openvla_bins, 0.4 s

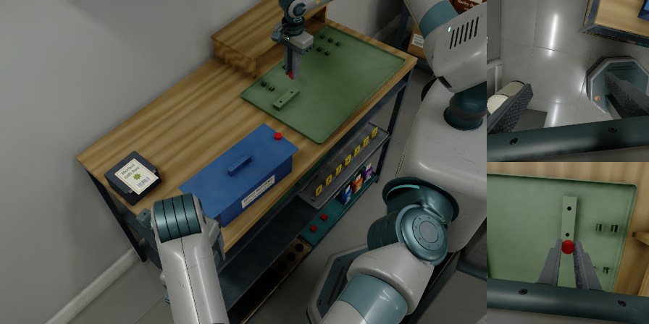R 162 -299 1443, 7 61 79, -67 -56 49, 20. L -77 243 851, 8 61 79, 39 -75 54, 128. Base. Camera 1087, -8 -61 -79

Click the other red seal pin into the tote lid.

97 148 78 128 128 128 0 128 128 128 128 128 128 255 128 128 128
